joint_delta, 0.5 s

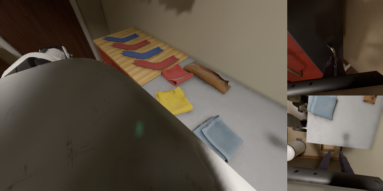R joints 107 59 -88 108 98 -98 -40, 452 -284 882, 14 0 -99, 99 -1 14, 34. L joints 19 75 -116 89 -45 -76 64, 219 629 505, 70 54 -46, -55 0 -83, 10. Torso joints 190. Base. Head 50 55. Camera 116 55 1147, 37 44 -82, 77 -64 0

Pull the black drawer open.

L433488482489483441550490 B500500500 E500500
